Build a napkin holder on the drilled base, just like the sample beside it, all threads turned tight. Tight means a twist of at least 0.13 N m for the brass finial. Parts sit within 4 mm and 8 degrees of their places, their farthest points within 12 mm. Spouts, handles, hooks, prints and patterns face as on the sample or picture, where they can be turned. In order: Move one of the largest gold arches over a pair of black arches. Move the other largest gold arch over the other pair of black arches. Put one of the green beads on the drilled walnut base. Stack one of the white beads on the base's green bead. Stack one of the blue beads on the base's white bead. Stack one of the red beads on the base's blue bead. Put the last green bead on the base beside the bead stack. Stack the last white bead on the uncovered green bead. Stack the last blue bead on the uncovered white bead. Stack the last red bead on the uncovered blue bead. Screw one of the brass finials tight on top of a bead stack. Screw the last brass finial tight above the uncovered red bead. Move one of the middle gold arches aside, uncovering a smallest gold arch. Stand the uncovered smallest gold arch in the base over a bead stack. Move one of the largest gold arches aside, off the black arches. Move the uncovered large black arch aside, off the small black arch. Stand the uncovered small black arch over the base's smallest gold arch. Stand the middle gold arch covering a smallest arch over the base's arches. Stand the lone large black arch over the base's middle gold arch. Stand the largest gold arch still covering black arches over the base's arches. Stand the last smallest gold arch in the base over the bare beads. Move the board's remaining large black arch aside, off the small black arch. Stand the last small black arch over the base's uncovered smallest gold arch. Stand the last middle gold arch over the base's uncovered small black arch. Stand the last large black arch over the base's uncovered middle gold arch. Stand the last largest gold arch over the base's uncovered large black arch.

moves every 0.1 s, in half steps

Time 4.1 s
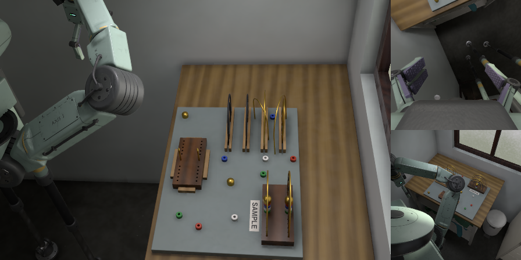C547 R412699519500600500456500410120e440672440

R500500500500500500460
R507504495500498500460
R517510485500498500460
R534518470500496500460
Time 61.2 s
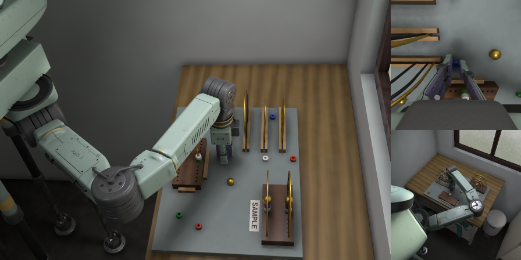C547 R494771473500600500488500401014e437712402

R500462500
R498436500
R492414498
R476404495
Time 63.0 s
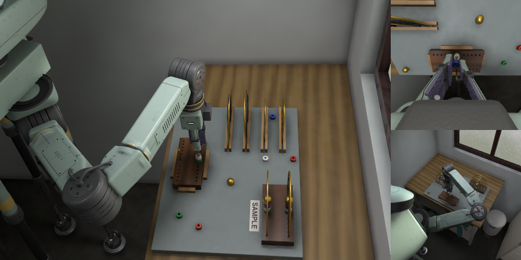C547 R476751470500600500488500401014e426703396

R495504495
R496506497
R498508500
R500508500
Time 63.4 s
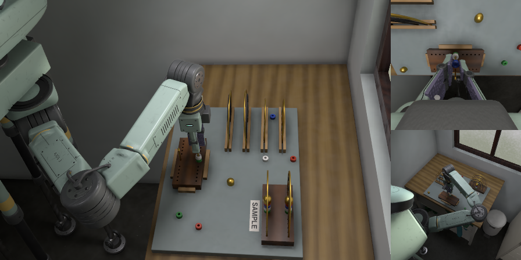C547 R475752469500600500488500401014e425704395

R500508500
R500508500
R500508500
R500508500
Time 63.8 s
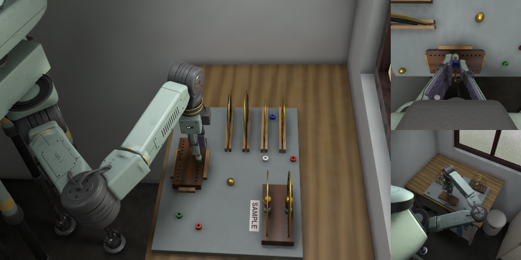C547 R475754469500600500488500401014e425705395

R500508500
R500508500
R500500500
hold
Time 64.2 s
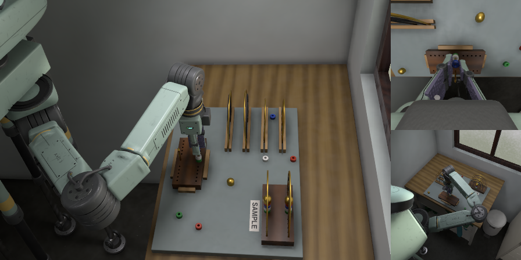C547 R475755469500600500488500401014e425705395

hold
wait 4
R502502500
hold
hold
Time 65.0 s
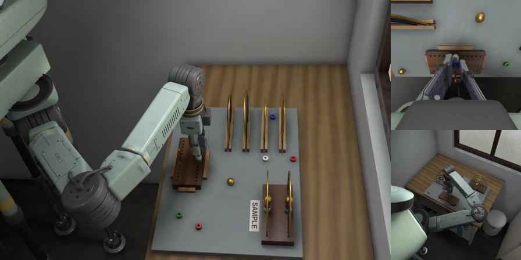C547 R476755469500600500488500401014e425705395

R500502502
hold
R498500500
hold
